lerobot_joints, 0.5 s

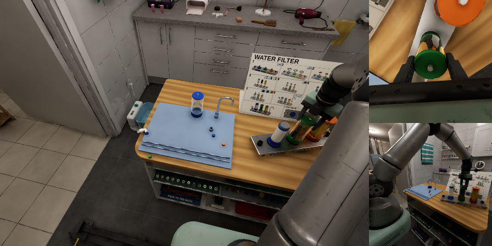R joints 21 36 -1 86 1 57 -162, 578 -215 152, 0 0 -100, -65 -76 0, 56. Torso joints 505. Base. Camera 8 167 712, 63 14 -77, 22 -98 0
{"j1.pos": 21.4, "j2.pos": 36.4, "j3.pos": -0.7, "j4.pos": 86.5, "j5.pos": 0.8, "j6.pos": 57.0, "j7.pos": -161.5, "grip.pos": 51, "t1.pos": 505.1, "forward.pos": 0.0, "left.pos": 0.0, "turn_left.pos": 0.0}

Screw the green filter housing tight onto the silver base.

{"j1.pos": 14.9, "j2.pos": 37.0, "j3.pos": -10.2, "j4.pos": 86.2, "j5.pos": 7.2, "j6.pos": 57.6, "j7.pos": -130.8, "grip.pos": 44, "t1.pos": 505.8, "forward.pos": 0.0, "left.pos": 0.1, "turn_left.pos": 0.0}
